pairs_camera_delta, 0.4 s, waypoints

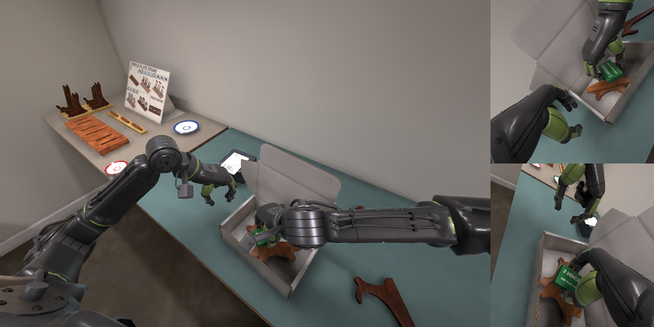R 57 197 533, 1 76 65, -33 -61 72, 39, tips 16 19 125, 24 72 125, 6 72 125, -10 43 56, -22 42 51. L -74 105 563, 0 75 66, -90 28 -33, 34, tips 14 -22 124, 24 -71 126, 7 -71 125, -10 -40 66, -22 -39 59. Base. Camera 590, 0 -75 -66

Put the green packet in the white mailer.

R: position x=-1 y=+35 z=+29 rotation rx=+0.3 ry=+0.7 rz=-0.1 grip=-15 thumb thumb_x=+1 thumb_y=+9 thumb_z=-1 index index_x=-1 index_y=-5 index_z=-1 middle middle_x=-1 middle_y=-5 middle_z=-2 ring ring_x=+0 ring_y=+0 ring_z=+0 little little_x=+0 little_y=+0 little_z=+0 | L: position x=+0 y=+0 z=+0 grip=-1 thumb thumb_x=+0 thumb_y=+0 thumb_z=+0 index index_x=+0 index_y=-1 index_z=+0 middle middle_x=+0 middle_y=+0 middle_z=+0 ring ring_x=+0 ring_y=+0 ring_z=+0 little little_x=+0 little_y=+0 little_z=+0 | base forward=+0 left=+0 turn_left=+0.0
